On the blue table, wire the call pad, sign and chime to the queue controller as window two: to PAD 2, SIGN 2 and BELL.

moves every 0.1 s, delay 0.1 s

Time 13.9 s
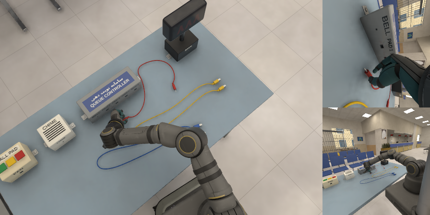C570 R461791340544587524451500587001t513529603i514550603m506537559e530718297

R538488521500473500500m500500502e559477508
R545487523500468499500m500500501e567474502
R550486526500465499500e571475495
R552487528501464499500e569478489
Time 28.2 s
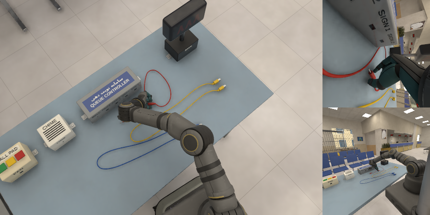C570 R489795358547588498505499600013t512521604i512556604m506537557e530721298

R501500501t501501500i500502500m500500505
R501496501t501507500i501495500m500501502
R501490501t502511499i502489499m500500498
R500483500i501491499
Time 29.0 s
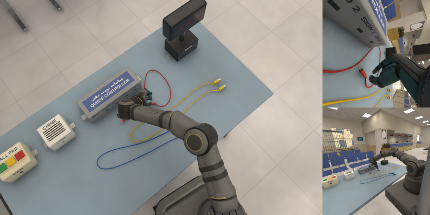C570 R490785357547588498504500600003t513528603i513552604m505536560e533715297

R505477495
hold
hold
hold
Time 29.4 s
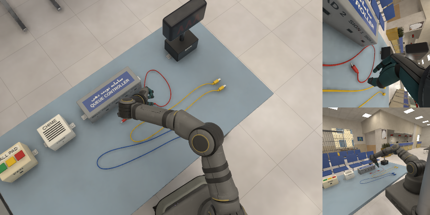C570 R491778355547588498504500600010t513524605i513555605m505536562e536708295

hold
Rt500496501i499505501
Rt500486502i499516502
Rt500478501i499522501
Rt500472498i500527497
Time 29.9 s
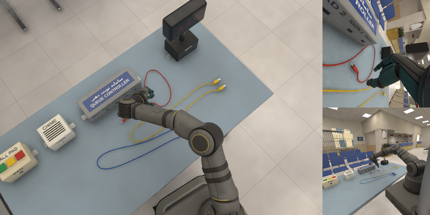C570 R491778355547588498504500600023t512515606i512566607m505536562e536709295

Rt500479497i501518497
Rt500487497i501511497
Ri501504499
hold
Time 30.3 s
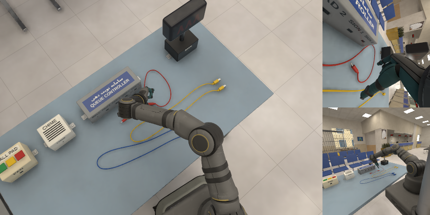C570 R491778355547588498504500600058t512491604i513588604m505536562e536709295

R500499500t500506501i500498501
R500494500t501509499i500492501
R500489500t500513494i499489497
R501490500t500513488i500489492
Rt500510488i500488487
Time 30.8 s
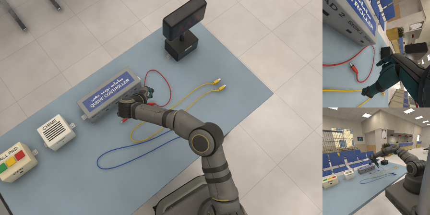C570 R491776355547588498504500600046t513500603i513580605m505536562e536708295

Rt500510492i500490490
R500499501t501510496i501490494
Rt501509498i501491498
Rt501510500i501489500
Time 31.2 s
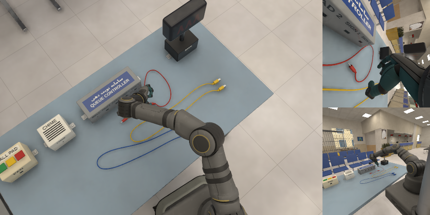C570 R491775355547588498504500600022t514515591i513565592m505536562e536707295

Rt499500500i500499500
Rt499496500i500499500
Rt500498500i500497500 B500503501
Rt501502500 B501514506
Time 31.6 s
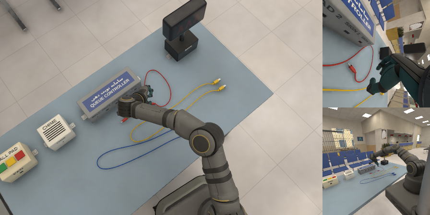C570 R491775355547588498504500600017t513518591i514560592m505536562e536707295

Rt501504500 B502528512
Rt501505500 B503543518
Rt500500499i500499499 B504554523
Rt500502499i501496499m501500499 B505561526
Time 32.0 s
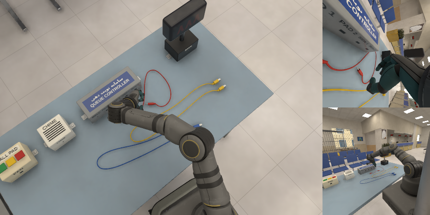C570 R475775347547588500500500600012t514521591i514556592m505536562e519707286

R499500499t500502500i500499500m501500500 B504563527
Rt500501500i500498500 B504561526
Rt500501500i499502500m500500501 B504555524
Ri500501500 B503545519
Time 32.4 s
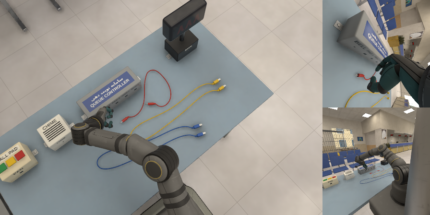C570 R444775328547588504493500600010t514523590i515554591m506536562e493707271

B502532514
B501517507
hold
hold
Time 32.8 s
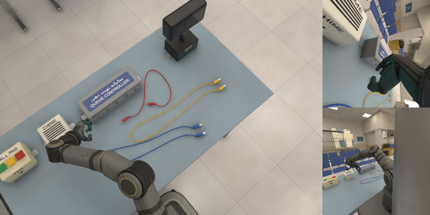C570 R430775318547588505489500599009t514523590i515555591m506536562e484707265

hold
hold
hold
hold
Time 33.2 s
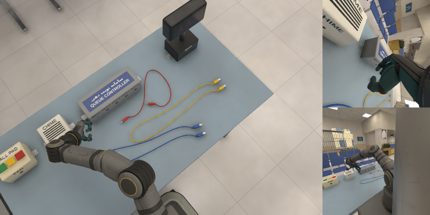C570 R431775319547588505489500599009t514523590i515555591m505536562e484707265

R510495488
R520491476
R528487467
R527488468
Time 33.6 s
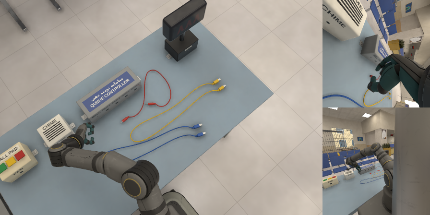C570 R436773312547588506489499599009t514523590i515555591m505536562e490700264

R518492478
R509496490
hold
hold
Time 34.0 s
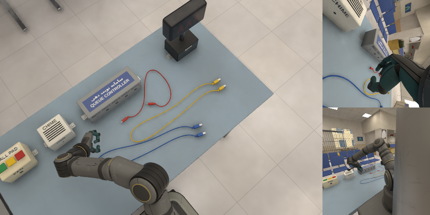C570 R441771306547588505489500599009t514523590i515555591m505536562e494695262

hold
hold
R497500502501499502500
R491502505502496505500
R484504509503493510500
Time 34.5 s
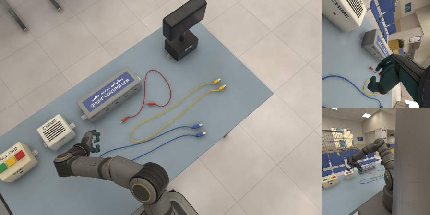C570 R440771307546589506489499599009t514523590i515555591m505536562e494695262

R477505512504489514500e503498499
R470505512504485518500e503496498
R463505510503481520500e503495497
R458505505502478523500e504495497
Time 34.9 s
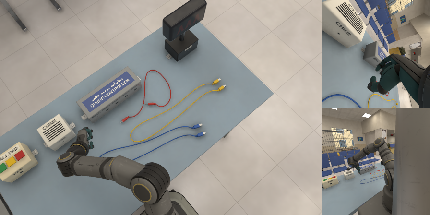C570 R429773311525596516473491596009t514523590i515555591m505536562e495695261

R455504499500475524500e504495497
R455502491497472525500e505494496
R460500485493471524500e506493496
R470499481490471523500e508493496
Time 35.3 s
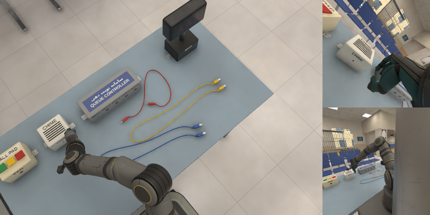C570 R411774309490598516447481583009t514523590i515555591m505536562e496693260

R490498491488475520500e512494498
R522498518487483516500
R557497548486493512500
R583496563487499508500e530500503
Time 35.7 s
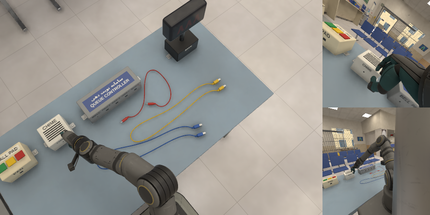C570 R412774310470595499433480572009t514523590i515555591m505536562e499691259

R596496557487502505500
R599497543487502502500
R594496529487502501500
R583495518488502500500
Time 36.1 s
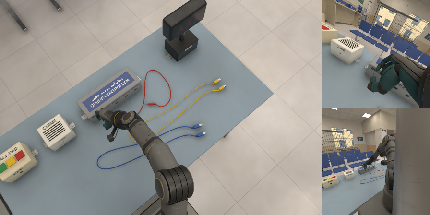C570 R445772329464592484436488576009t514523590i515555591m505536562e510691260

R570496509489502499500
R553497504491502499500
R535498501494501499500
R517498500
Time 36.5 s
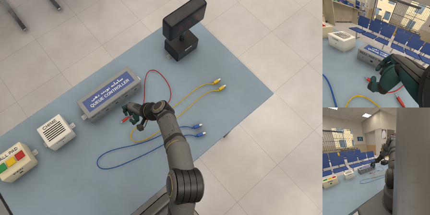C570 R469771332464589473438498578009t514523590i515555591m505536562e517691260

hold
hold
hold
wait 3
R499500500
